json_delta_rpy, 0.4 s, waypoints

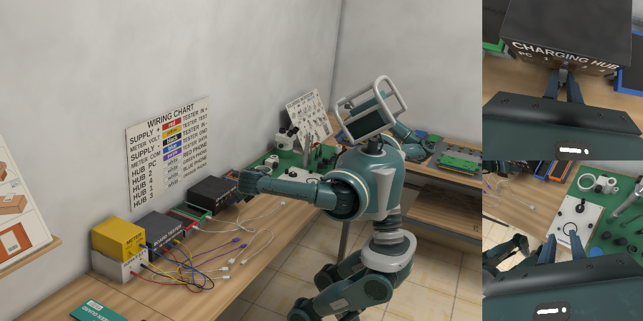R 292 -390 259, 54 39 -74, 59 -81 0, 26. L 573 85 42, 66 0 -75, -1 -100 -1, 16. Base. Camera -372 1606 1087, 46 -78 -43, -85 -53 4

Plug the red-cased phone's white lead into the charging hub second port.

{"right": {"position": {"x": 0.3, "y": 0.1, "z": -0.3}}, "left": {"position": {"x": 8.5, "y": 0.9, "z": -1.2}, "rotation": {"roll": -0.1, "pitch": -1.4, "yaw": 0.0}, "grip": 0.00}}
